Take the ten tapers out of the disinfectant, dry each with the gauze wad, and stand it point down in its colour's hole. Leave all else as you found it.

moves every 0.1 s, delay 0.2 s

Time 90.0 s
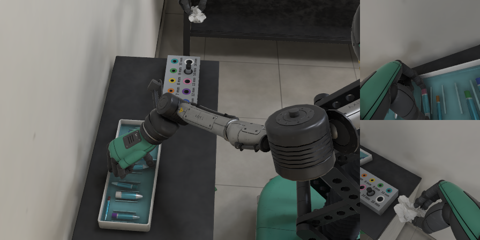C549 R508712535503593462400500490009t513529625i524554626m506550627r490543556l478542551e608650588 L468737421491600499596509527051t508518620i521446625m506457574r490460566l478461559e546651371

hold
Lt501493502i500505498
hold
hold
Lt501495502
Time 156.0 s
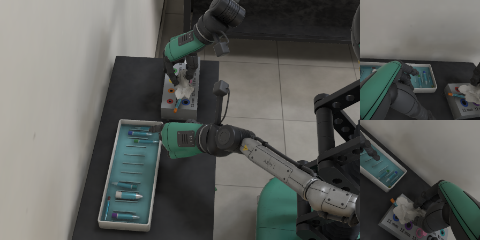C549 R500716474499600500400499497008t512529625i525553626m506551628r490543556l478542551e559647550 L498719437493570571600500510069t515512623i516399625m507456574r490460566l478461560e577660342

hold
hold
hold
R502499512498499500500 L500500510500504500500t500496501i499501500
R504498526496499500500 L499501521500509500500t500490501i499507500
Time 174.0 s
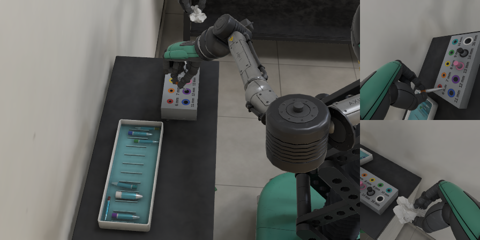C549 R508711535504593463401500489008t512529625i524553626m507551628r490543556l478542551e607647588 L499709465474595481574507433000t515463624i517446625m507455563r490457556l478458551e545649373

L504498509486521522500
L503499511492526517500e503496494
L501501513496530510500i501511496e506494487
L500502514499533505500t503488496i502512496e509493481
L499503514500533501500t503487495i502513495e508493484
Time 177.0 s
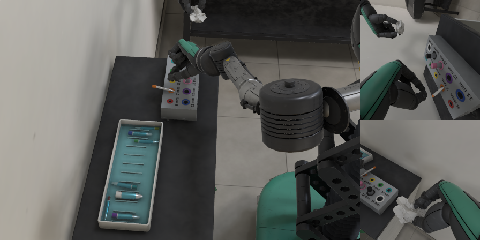C549 R508711535504593463401500489008t512529625i524553626m507551628r490543556l478542551e607647588 L495717479429571505493500400000t516460623i517449624m507455564r490458557l478458552e542643378

hold
hold
L500500500t501492498i502508497
Lt500498499i500502499
Li500501499m500500502r500501501l501500501
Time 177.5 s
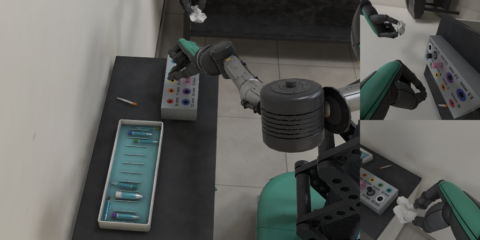C549 R508711535504593463401500489008t512529625i524553626m507551628r490543556l478542551e607647588 L495717478429571505493500400000t515460623i517449625m507455563r490457556l478458551e543643378

Lm500501503r500501502l501501502
Lm500501504r500501503l501501503
Lt500498500m500500502l500500501
Lt500502501i500497502m500500502l500500501
Lt500513503i498480504m500500502r500500501
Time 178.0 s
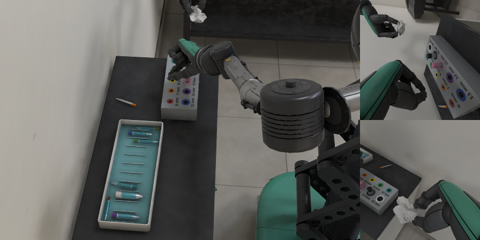C549 R508711535504593463401500489008t512529625i524553626m507551628r490543556l478542551e607647588 L495717478429571505493500400000t515460623i517448625m507456566r490458559l479459553e543643378

Lt499531503i497463502m500501505r500501503l500500502
Lt500540501i499461499m499500506r500502504l500500502
Lt500538497i500465495m499500505r500502504
Lt501524496r500501503l501502503
Li500488497m500500501r500500502l501502503
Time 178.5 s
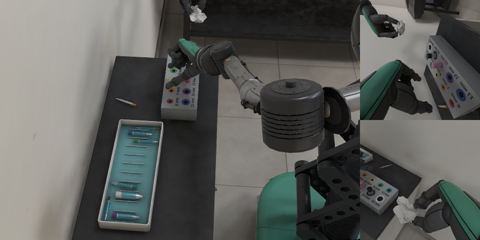C549 R508711535504593463401500489008t512529625i524553626m507551628r490543556l478542551e607647588 L495717478429571505493500400046t515495627i515411628m506457573r490460563l478459555e543643378

Lt500504499l501501503
Lt500498500i500501500r500499501l500500502
L499499501500496499500t499492501i500509501
L496497501500491496500t500487501i500514500
L493495502500482493500t500487501i500513495
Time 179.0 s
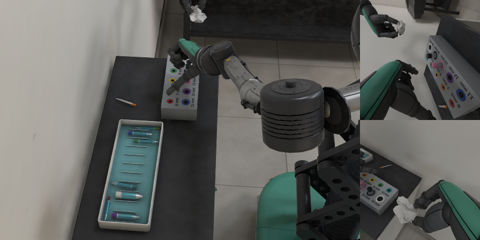C549 R508711535504593463401500489008t512529625i524553626m507551628r490543556l478542551e607647588 L495717478430571505493500400069t515511623i515398625m506456574r490460566l479461559e543643378

L489493502501474490500i500512488
L487493502503468488500i501512484e492497526
L486492502504465487500t500500497i501510488e493497525
L485491501506464487500t500496493i501510494e494499525
L484492500507464488500t500490485i501510499e495503524
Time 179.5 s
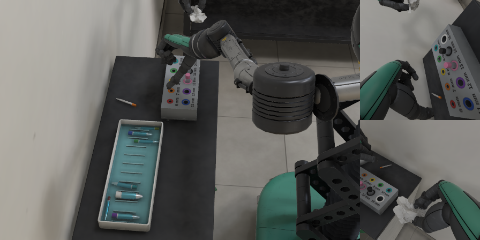C549 R508711535504593463401500489008t512529625i524553626m507551628r490543556l478542551e607647588 L491714478445581481534501406042t515496625i516421611m506456574r490460566l479461560e540642386

L484494500509464489500t500489484i501512500e496505522
L484497499510464490500t501490488i501505500e496508523
L484498498511464492500t501490495i500504500e497508521
L484498498512464494500t501490499i500502500e498509519
L484499498513464496500t501490500e499509517
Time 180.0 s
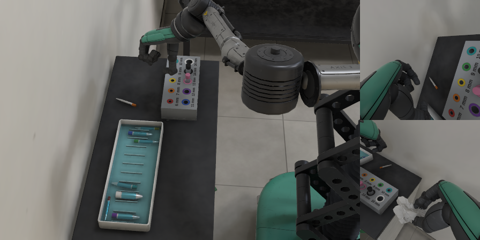C549 R509711535504593463401500489008t512529625i524553626m507551628r490543556l478542551e607647588 L484712478481593470584500446022t516482607i517435608m506457574r490460566l479461560e537643398

L485500497513464497500e500509515
L486501496513464499500t500501499i501503499e500509514
L486502496513464501500i500501500e501509513
L486508496513464503500t500498500e501512515
L487514497513464505500e502514517
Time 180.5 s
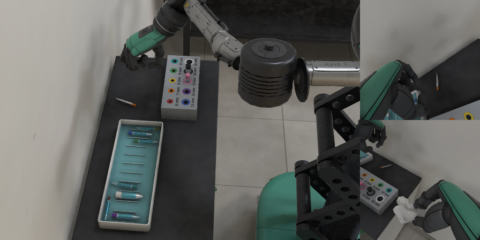C549 R509711535504593463401500489008t512529625i524553626m507551628r490543556l478542551e607647588 L477712477501599488600500509011t517473606i518437608m506457574r490460566l479461560e537648407

L488522497512464506500e503518519
L489527497512464507500t501499499i501503499e504520523
L489529497510465509500t500499500i500500499
L490527498508467510500t500499500i500499500
L493522499506474508500
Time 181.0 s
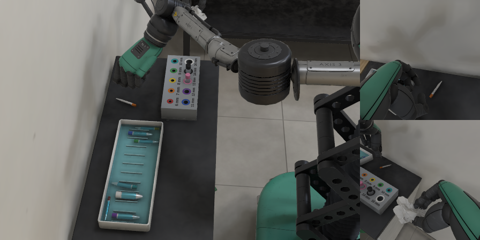C549 R508711535504593463401500489008t512529625i524553626m507551628r490543556l478542551e607647588 L470722476492599510574499567007t517470606i518438608m506457574r490460566l479461560e538656416

L496514500504483506500e507516520
L498507499501491503500e505511511
Le503506505
hold
hold
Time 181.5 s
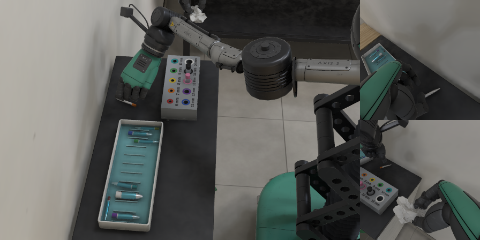C549 R509711535504593463401500489008t512529625i524553626m507551628r490543556l478542551e607647588 L466730476477597512548500588007t517469606i518437608m506456574r490460566l479461560e542665427

L500504501
L500507501
L500510500
L499512500
L500513500501501501500
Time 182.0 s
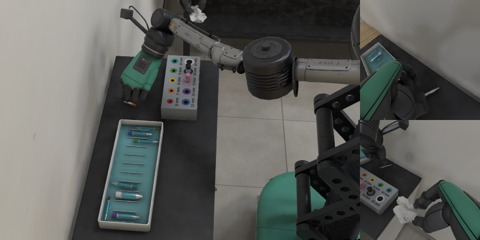C549 R509711535504593463401500489008t512529625i524553626m507551628r490543556l478542551e607647588 L466732476477597512548500588007t517469606i518437608m506456574r490460566l479461560e543666429

L500513501
L500513499500501500500
L500513501
L500512500
L500509501
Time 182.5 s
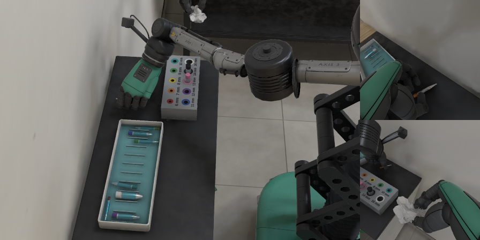C549 R508711535504593463401500489008t512529625i524553626m507551628r490543556l478542551e607647588 L466739476477597513549500587007t517469606i518437608m506456574r490460566l479461560e544669431

L500505500
L500503500
L500504500
hold
hold
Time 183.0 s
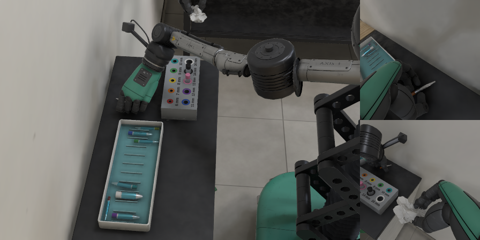C549 R509711535504593463401500489008t512529625i524553626m507551628r490543556l478542551e607647588 L466742477477596513549500587007t517469606i518437608m506456574r490460566l479461560e546671434

hold
Lt500496500i500505500
L500502500
hold
L501501500t500498501i500504501
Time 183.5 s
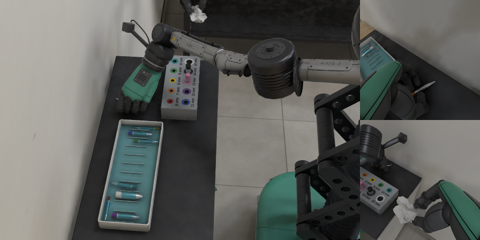C549 R509711535504593463401500489008t512529625i524553626m507551628r490543556l478542551e607647588 L465742477477596513549500587004t517467606i518439607m506456574r490460566l479461560e546671434

Li500504501
Lt500498500i501504500
Lt500498500i501505500
L500501500t500497500i501505500
Lt500501500i500501500
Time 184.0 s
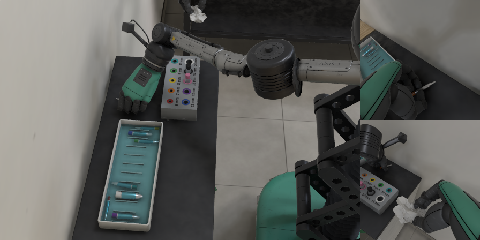C549 R509711535504593463401500489008t512529625i524553626m507551628r490543556l478542551e607647588 L466742477477597513549500587000t518464606i519445608m506457574r490460566l479461560e546671434

Lt500498498i500502498m500500498r500500498l500500498
Lm500500497r500500497l501500497
Lt500496498i500503498m500500497r500500497
L501500500m500500497r500500497l501499497
Li501504499m500500497r500500497
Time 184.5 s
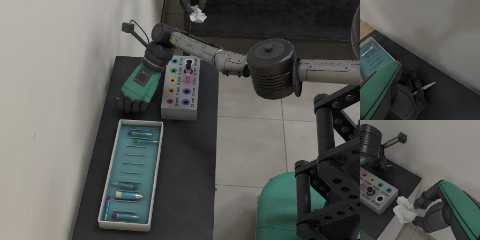C549 R508711535504593463401500489008t512529625i524553626m507551628r490543556l478542551e607647588 L465742477477597513549500587000t518463605i519446607m506456572r490460564l479461557e546671434

Lt501496499m500500497r500500497l500500498
L500501500t501497499i501503499m500500497r500500497l500500498
Lm500500497r500499498
Lt500496498i500503498m500500497
Li500504498r500499498l500499499
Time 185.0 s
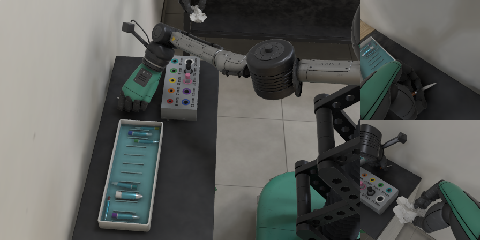C549 R509711535504593463401500489008t512529625i524553626m507551628r490543556l478542551e607647588 L466742477477597513549500587000t518463606i520447608m506456567r490460559l479460554e546671434

Lm500499498
Lm500499498r499499498l500499498
L500500500
L500499500
L500497500r500499499l500499499
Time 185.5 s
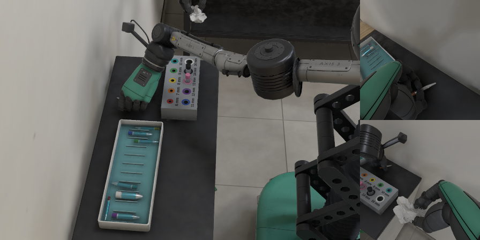C549 R509711535504593463401500489008t512529625i524553626m507551628r490543556l478542551e607647588 L466742477477597513549500587000t517463606i519447608m506455563r490458557l478459552e546671434

L500494500t501497499i501503498r500499500
L500490500t500498500i500502499m500500502r500500501l500500501
L500487499m500501503r500501503l501501503
L500484499m500501504
L500482500t501498499r500500502l501501502
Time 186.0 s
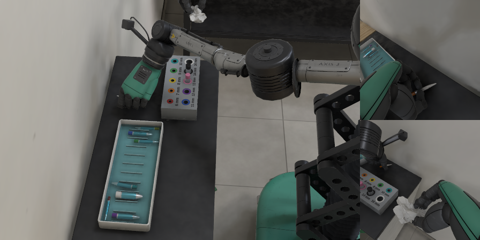C549 R508711535504593463401500489008t512529625i524553626m507551628r490543556l478542551e607647588 L466739477477597513549500587000t517463606i519446608m506455564r490458557l478458551e545670432

L501481500500501500500
L502480499500503500500
L506481496499508498500
L513482493498516497500
L521483489497525496500e489487447
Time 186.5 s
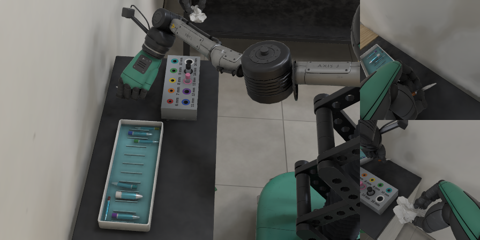C549 R508711535504593463401500489008t512529625i524553626m507551628r490543556l478542551e607647588 L466730476478597513552500586000t518463606i519446608m506456567r490458560l479460554e542666427

L528486485495533495500e492485441
L533490484493538494500t500497499i501503498e497485443
L535496484492539494500t500497498m500499499r500500499l500500499e503488445
L534499485492539496500t500496498i501504497m500499498r500500498l500499499e506489452
L532501486492537497500r500499498l500499498e508490458
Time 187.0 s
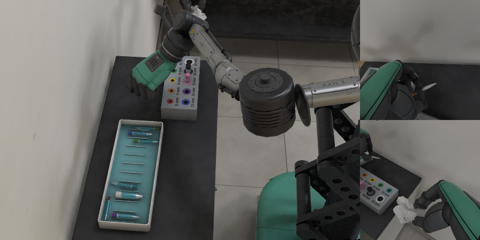C549 R509711535504593463401500489008t512529625i524553626m507551628r490543556l478542551e607647588 L480724470493599512588501548000t518463606i519446608m506456567r490458560l479460554e538660401

L528502488493531498500m500500497r500499498e508492467
L520502491495522499500r500499498e506494478
L512501495497513499500l500500499
Lt500497499i500503498
Lt500498499i500502498m500500502r500501501l500500501
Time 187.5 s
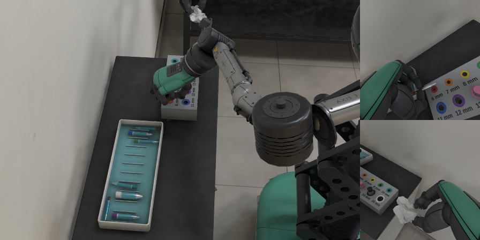C549 R509711535504593463401500489008t512529625i524553626m507551628r490543556l478542551e607647588 L494724463500600501600500497000t518463606i519446608m506456563r490457557l478459552e542656382

L500500500500500500500m500500503r500501502l501501502
L500500500m500500503r500501503
Lm500500503l501501502
L500502501
L500506502
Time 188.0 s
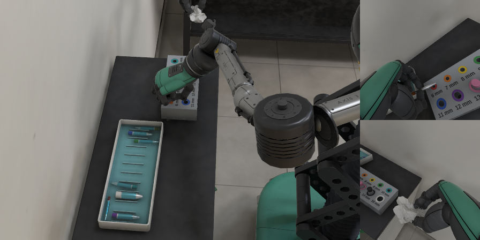C549 R508711535504593463401500489008t512529625i524553626m507551628r490543556l478542551e607647588 L495724463500600500600500495000t518463606i519446608m506456566r490458559l479460553e542655380

L500509501
L500511500
L501511500
L501510500
L500507500
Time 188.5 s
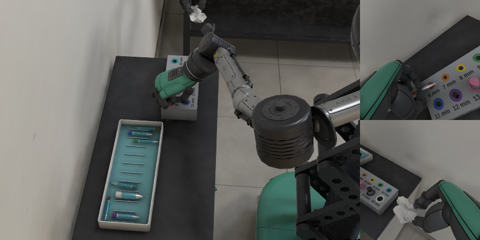C549 R508711535504593463401500489008t512529625i524553626m507551628r490543556l478542551e607647588 L495728463500600500600500495000t518463606i519446608m506456568r490458560l479460554e542657381

L500504500
L500502500
L500502500
hold
hold
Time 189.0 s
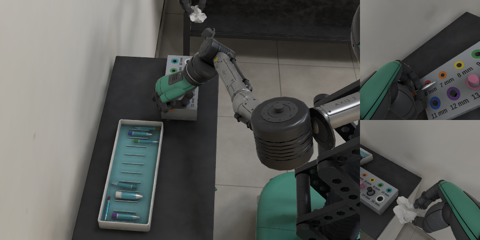C549 R508711535504593463401500489008t512529625i524553626m507551628r490543556l478542551e607647588 L495731464500600500600500495000t518463606i519446608m506456568r490458560l479460554e542659382

hold
Lt500499500i500501500
Lt500499500i500501500
Lt500501500i500499500
Lt500502500i500498500
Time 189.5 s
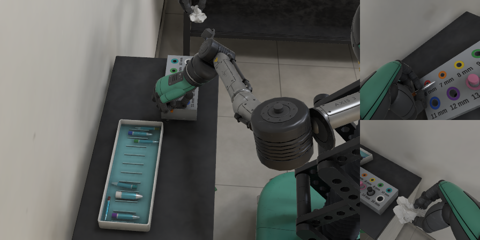C549 R508711535504593463401500489008t512529625i524553626m507551628r490543556l478542551e607647588 L495731464500600500600500495000t518463606i519446608m506456568r490458560l479460554e542659382

Lt500503500i500497500
Lt500507500i499492500m500500502r500500502l500500502
Li499492500
Lt500503500m500500502
Lt500501500m500501504r500500502l500500502
